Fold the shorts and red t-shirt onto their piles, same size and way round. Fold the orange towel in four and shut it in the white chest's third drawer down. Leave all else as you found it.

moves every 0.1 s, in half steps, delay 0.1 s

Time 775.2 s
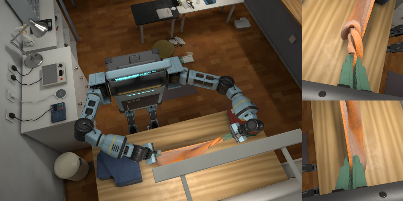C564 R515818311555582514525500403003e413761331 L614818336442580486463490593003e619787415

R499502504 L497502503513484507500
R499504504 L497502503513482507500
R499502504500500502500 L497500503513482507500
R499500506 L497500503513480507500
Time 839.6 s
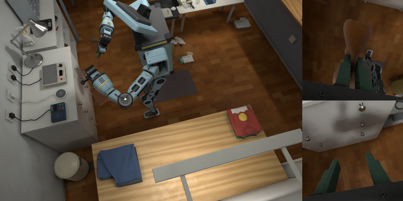C564 R378870540448585488476500597049e409820623 L402841440501600500476500597009e460800391

E456493
E422488
E393483
E379481
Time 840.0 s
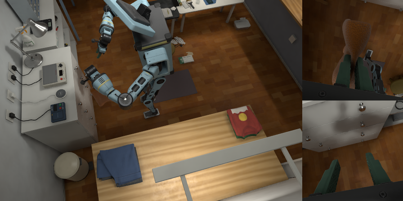C564 R378870540448585488476500597049e409820623 L402841440501600500476500597009e460800391

E382481
E404485
E438490
hold
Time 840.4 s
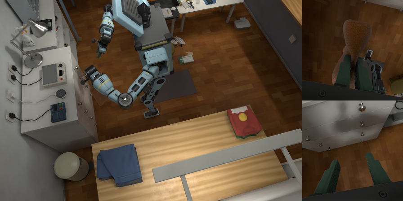C564 R378870540448585488476500597049e409820623 L402841440501600500476500597009e460800391

hold
hold
hold
hold
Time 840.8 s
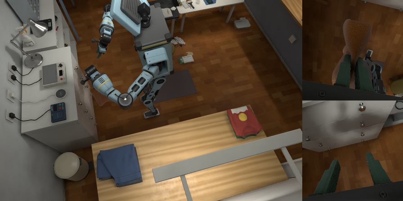C564 R378870540448585488476500597049e409820623 L402841440501600500476500597009e460800391

hold
hold
hold
hold
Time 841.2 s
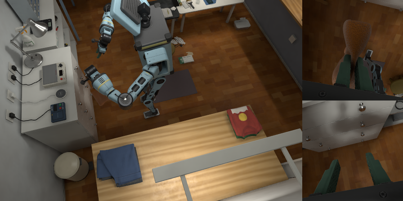C564 R378870540448585488476500597049e409820623 L402841440501600500476500597009e460800391

hold
hold
hold
hold
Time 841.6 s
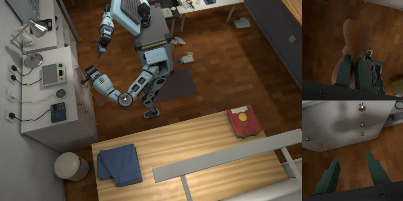C564 R378870540448585488476500597049e409820623 L402841440501600500476500597009e460800391

hold
hold
hold
hold
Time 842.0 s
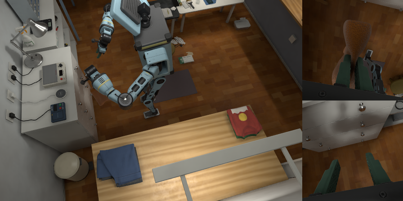C564 R378870540448585488476500597049e409820623 L402841440501600500476500597009e460800391

hold
hold
hold
hold
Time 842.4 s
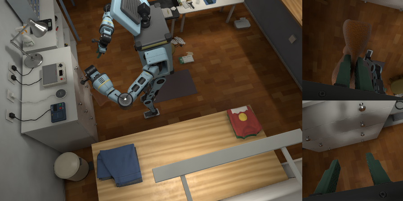C564 R378870540448585488476500597049e409820623 L402841440501600500476500597009e460800391

hold
hold
hold
hold
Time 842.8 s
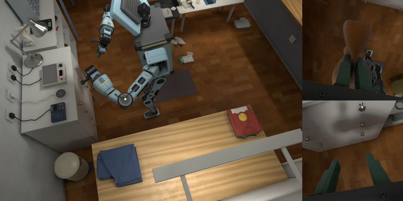C564 R378870540448585488476500597049e409820623 L402841440501600500476500597009e460800391

E490499
E467498
E434496
E401493
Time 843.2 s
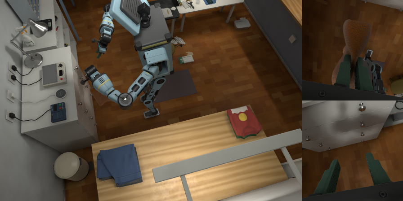C564 R378870540448585488476500597049e409820623 L402841440501600500476500597009e460800391

E374491
E358490
E353490
E362490
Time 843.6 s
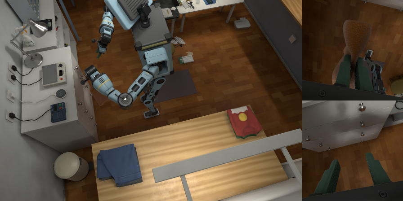C564 R378870540448585488476500597049e409820623 L402841440501600500476500597009e460800391

E383491
E414494
E449496
hold
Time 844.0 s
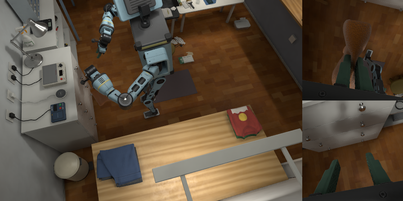C564 R378870540448585488476500597049e409820623 L402841440501600500476500597009e460800391

hold
hold
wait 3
E503500
E517497
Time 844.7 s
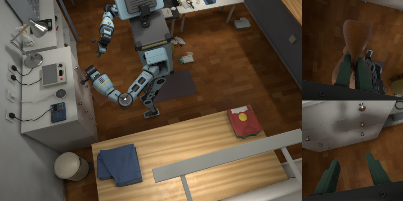C564 R378870540448585488476500597049e409820623 L402841440501600500476500597009e460800391

E542491
E574484
E605477
E631472
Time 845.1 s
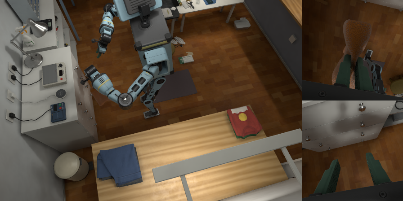C564 R378870540448585488476500597049e409820623 L402841440501600500476500597009e460800391

E648468
E656466
E653467
E641470
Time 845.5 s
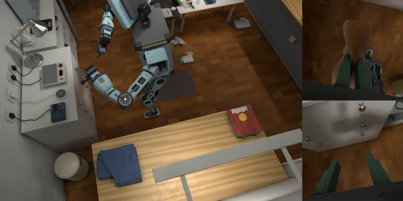C564 R378870540448585488476500597049e409820623 L402841440501600500476500597009e460800391

E620474
E591480
E557487
hold
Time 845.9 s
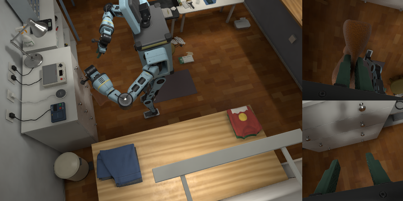C564 R378870540448585488476500597049e409820623 L402841440501600500476500597009e460800391

hold
hold
hold
hold
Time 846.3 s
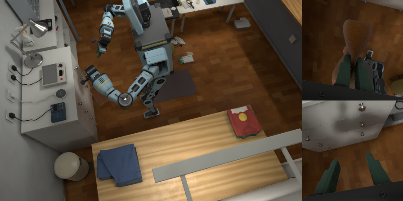C564 R378870540448585488476500597049e409820623 L402841440501600500476500597009e460800391

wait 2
B501497500
B502490501
B503482501
B505475501
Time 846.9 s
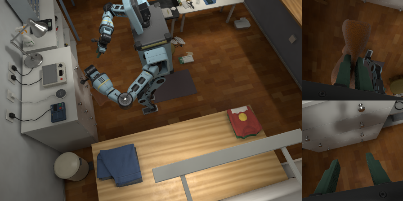C564 R378870541448585488476499597049e408820624 L401841441501600500476500597009e459800393

B506470502
B506468503
B506470502
B505474501
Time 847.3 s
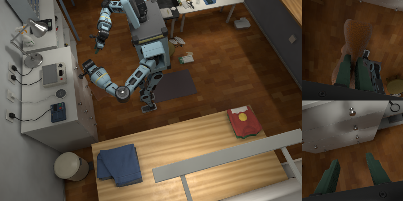C564 R372870553448585487476500597049e403820635 L396841453501600500475500597009e455800404

B504480501
B502488501
hold
hold
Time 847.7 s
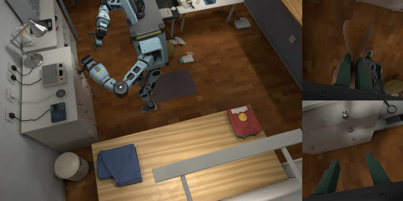C564 R368870560448585487475500597049e398820643 L393841461501600500475501597009e451800412

B500500500
hold
hold
hold
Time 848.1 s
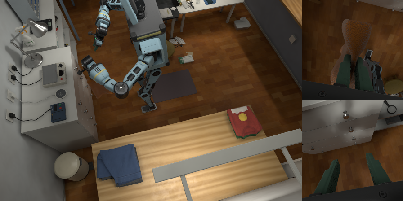C564 R369870559448585487475500597049e398820643 L393841460501600500475500597009e452800412

R500500498 L500502498
R502508499e500514500 L500508498e496512499
R502518500500500498500e500532500 L500518500500502498500e492526498
R501526502e498548500 L500526502e489538495
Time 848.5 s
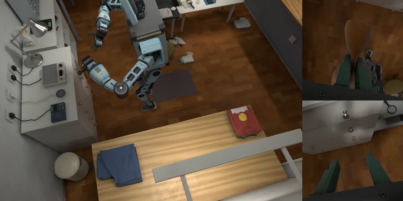C564 R369872560449585487475499597049e398821643 L393843460501600500475500597009e451801412

R498526500500500500500e496554501 L500526500500502498500e485544492
R500534500e494562500 L502532500e484552490
R500538500500500500500e492568500 L500536500e484558490
R500542502e494572499 L500540500e484562490
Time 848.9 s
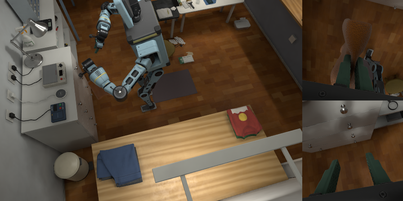C564 R369879560450586488475500597049e398833643 L393850460503600501475500597009e449811411

R500546502e496576499 L500546500e485564492
R500550500e499578498 L500552500e487566493
R500546498e497572495 L500546500e487562495
R498540500e495566497 L500538500e487556495
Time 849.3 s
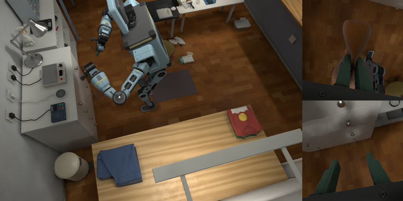C564 R369890560450586488475500597049e397849643 L393861460503600500475500597009e446825409

R498538500e497562497 L500536500e488554497
R500542500e499562498 L502540500e490556498
R500540500e499560496 L501540502e490552498
R500540500e499560498 L500542500e492552498
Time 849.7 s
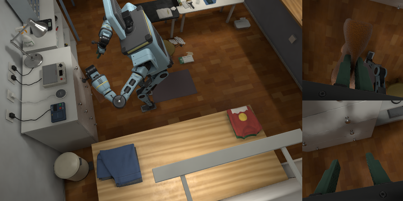C564 R369899560450586487475500597049e396863642 L393870460502600500475500597009e444837408

R500538502e499556498 L500538500e492550498
R498538501e501556496 L500538500e492550498
R498540500e503556497 L500540500e494550499
R500540500500500502500e503554497 L500540500e494548499
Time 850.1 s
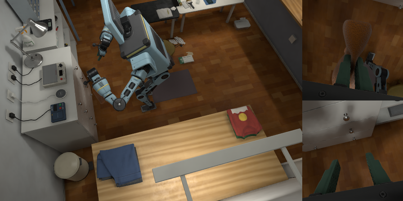C564 R369907560450586488475500597049e396875642 L393878460503600500475500597009e442848407

R500540498e501552496 L500538500e494546499
R500542500e503554497 L500540502e494548499
R498540500e503552497 L500540502e494548500
R500540500e503550497 L500540500e496546499
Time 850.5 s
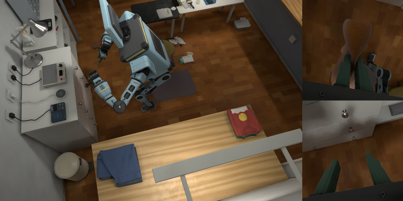C564 R369916560449585487475500597049e397887641 L393887460502600500475500597009e441858407

R500538500e503548497 L499538498e496544499
R500538500e503548497 L500538498e496544499
R500540500e503548497 L500540500e496544499
R500544500e505550497 L500544502500502502500e496546499
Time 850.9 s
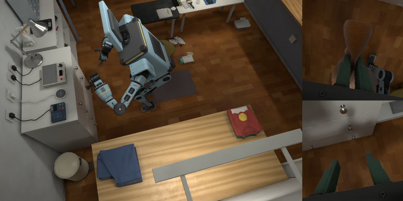C564 R369924560449585487475500597049e397897641 L393896460502600500475500597009e440868407

R498542500e505552497 L500542502e496546499
R498540500e503550497 L500540500e496544499
R500542500e505550497 L500542500e496546499
R500542500e505550497 L500542500e496544499
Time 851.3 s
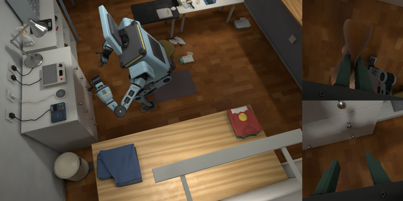C564 R369933560449585487475500597049e398908640 L393905460502600500475500597009e439878407

R500540500e503550497 L500540500e494542499
R498540500e503550497 L500538500e495542497
R500542500e500550498 L500538500e493542496
R500546500e499550498 L498540500e493542496
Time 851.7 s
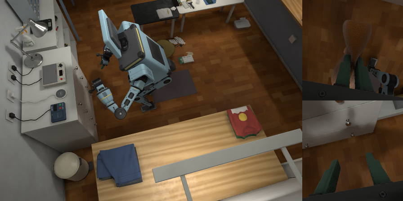C564 R369942560449585487475500597049e399919639 L393913460502600500475500597009e438888406

R500552502500502498500e500552498 L500544500e493544496
R500556502501502496500e500552498 L500544500e493544496
R502558500501500494500e500552500 L500542500e493542494
R502556500e496550499 L500538500e491540494
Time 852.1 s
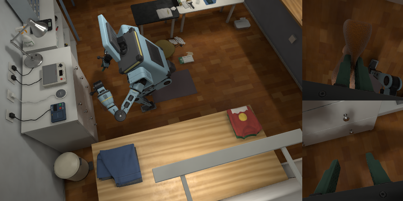C564 R369954560451586488476500597049e399930639 L393923460502600500475500597009e437897405

R502562500501500494500e498552500 L500542500e491544494
R502562500501500494500e496552499 L500542500e491544494
R500562500501500494500e498552500 L500542500e491542494
R500560500501500496500e498552500 L500540500e491542494
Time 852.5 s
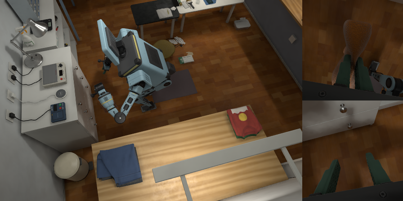C564 R369967560454588489475500597049e399941639 L393931460501600500475500597009e435906404

R500556500501500496500e496552499 L500538500e489542493
R502548500501500496500e491550496 L500530500e487538495
R500538500501500496500e489546495 L500524500e485534494
R500530500e493534496 L502520500e491526496
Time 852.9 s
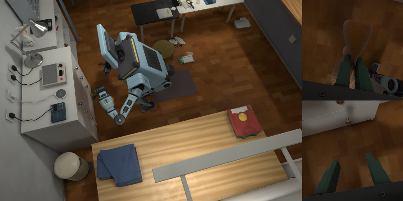C564 R369978560457590490475500597049e398952638 L393939460501600500475500597009e433915402

R500520500e498520500 L502512500e497514497
R500512500
R502506500500500498500
hold
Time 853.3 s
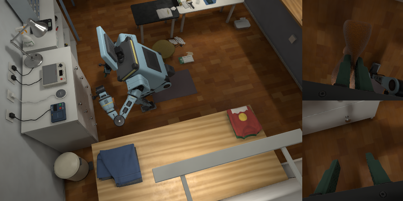C564 R369981560457590489475500597049e397957638 L393941460501600500475500597009e431918402

hold
hold
hold
hold
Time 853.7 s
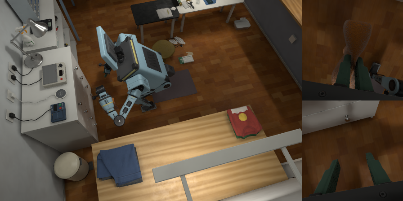C564 R369981560458590490475500597049e397957638 L393941460502600500475500597009e431918402

hold
hold
hold
hold
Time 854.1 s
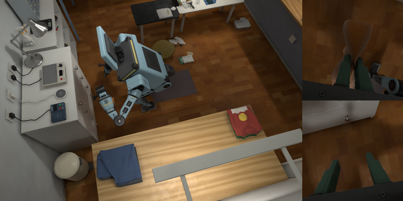C564 R369981560458590490475500597049e397957638 L393941460502600500475500597009e431918402

hold
hold
hold
hold
hold
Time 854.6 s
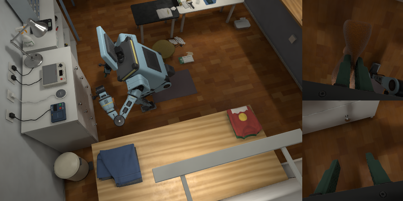C564 R369982560458590490475500597049e397957638 L393941460502600500475500597009e431918402

E500503
E500509
E500514
hold
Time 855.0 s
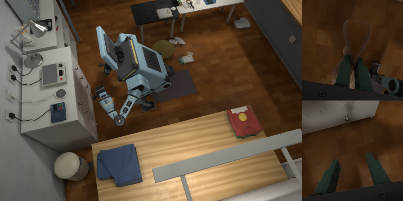C564 R369982560458590490475500597049e397957638 L393941460502600500475500597009e431918402

hold
hold
hold
hold
L500500500500502502500
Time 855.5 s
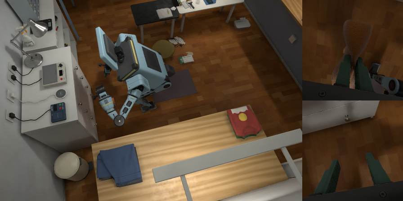C564 R369982560458590490475500597049e397957638 L393941460502600500475500597009e431918402

hold
hold
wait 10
E500501
E500514
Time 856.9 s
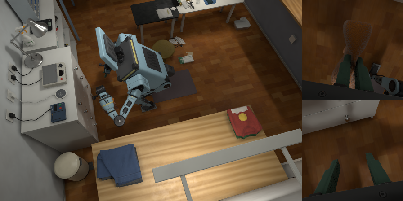C564 R369982560458590490475500597049e397957638 L393941460501600500475500597009e432918402

E500541
E500575
E500606
E500624
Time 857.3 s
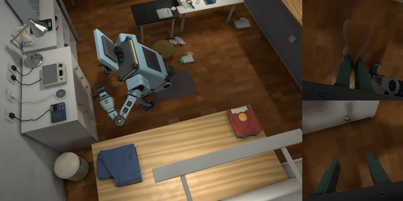C564 R369982560458590490475500597049e397957638 L393941460501600500475500597009e432918402

E500625
E500608
E500577
hold
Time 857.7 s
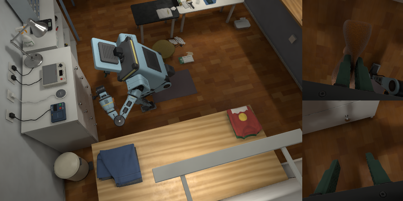C564 R369982560458590490475500597049e397957638 L393941460501600500475500597009e432918402

hold
hold
hold
hold
hold
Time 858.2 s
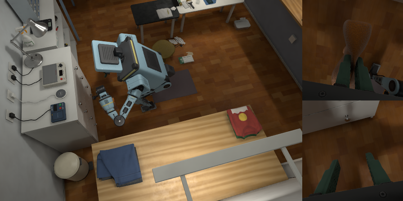C564 R369982560458590490475500597049e397957638 L393941460501600500475500597009e432918402

hold
R489508495499500506503 L491494502
R476518490497500512500 L483486504e482488506
R468526488496500516500 L476480506e478474505
R464526487495500519500 L472478505e481466501
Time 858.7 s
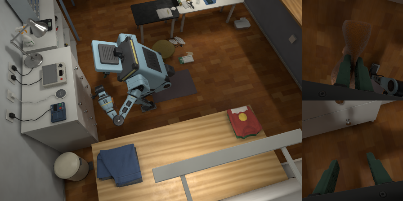C564 R366984558453588489475500597052e397958638 L391939460501600500475500597009e430917402

R461530484495500521500 L470476505e481462503
R455532482494500523500 L469476507e478462505
R453532482494500525503 L467476508e481462503
R449532481492500525504 L467474506e483460504
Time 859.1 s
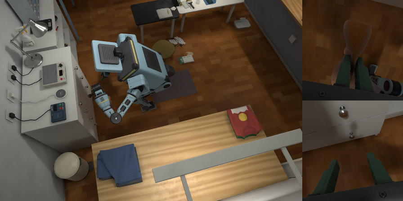C564 R357991555440578485476499597052e400959639 L384934462501600500475500597009e425910403

R450532479492500525500 L471474507501500502500e484460506
R450534479494500525500 L473476508e486462507
R450534479494500525500 L473478508e485462509
R449530481494500523500 L475478508e485460511
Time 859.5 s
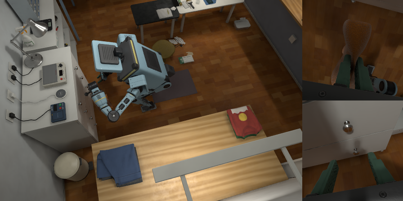C564 R346998551426565482475499597056e401961637 L378929463500600500475500597009e421901405

R449528481495500521500 L478480507e487468509
R451526481493500521504 L480482507e487472511
R457524483493500519500 L482486506e489478510
R461522484496500517500 L484486504e489482510
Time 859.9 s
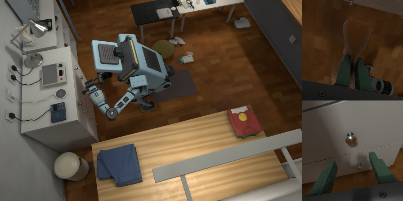C564 R335999547417552479475500597060e402964632 L373925465500600500475500597009e419894407

R466518487496500516500 L488488505e492480508
R471516491497500512500 L490490506500502500500e497480503
R483508496498500508500 L495494503
hold
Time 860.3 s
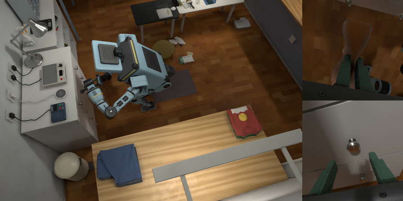C564 R328999544412542478475500597060e402967627 L370923466500600500475500597009e417890408

hold
hold
hold
hold
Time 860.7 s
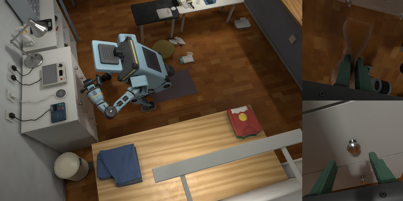C564 R328999544412542478475500597060e402967627 L370923466500600500475500597009e417889408

hold
hold
hold
hold
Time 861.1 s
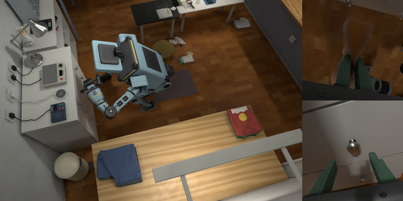C564 R328999544412542478475500597060e402967627 L370923466500600500475500597009e417889408

hold
hold
R494502500
R485506500
